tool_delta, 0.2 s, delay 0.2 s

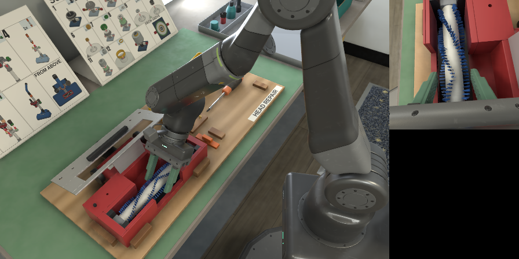R -116 686 449, -34 82 -46, -80 0 60, 54. Base. Camera 1600, -3 74 67, 100 3 0

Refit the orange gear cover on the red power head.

R507501490500500500505 B500500500
